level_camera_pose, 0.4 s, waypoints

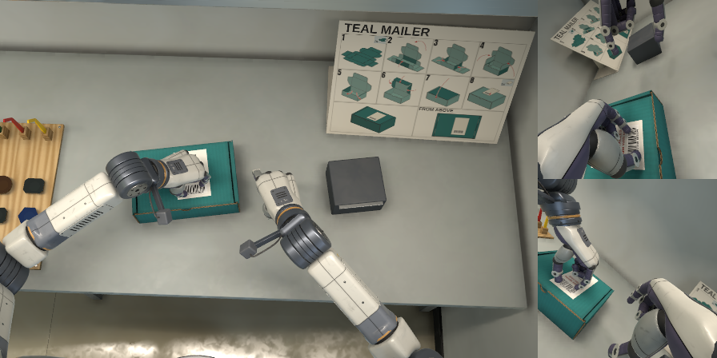R -12 1220 412, -19 94 29, -29 -34 90, 47, tips 15 4 125, 15 89 125, 6 43 74, -10 40 66, -22 39 59. L -169 1293 450, 1 100 1, -86 1 -51, 18, tips 16 -24 124, 15 -70 125, 6 -43 74, -10 -40 66, -22 -39 60. Base. Camera 2201, 0 94 34, 100 0 0
R497805353481594529471466590047t500500500i500500500m500500500r500500500l500500500 L458823363501600501414501449018t500500500i500500500m500500500r500500500l500500500 B500500500

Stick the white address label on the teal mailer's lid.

Rt500501500r500500499 L448809361500600500418500443047t499520500i500480500l501500499
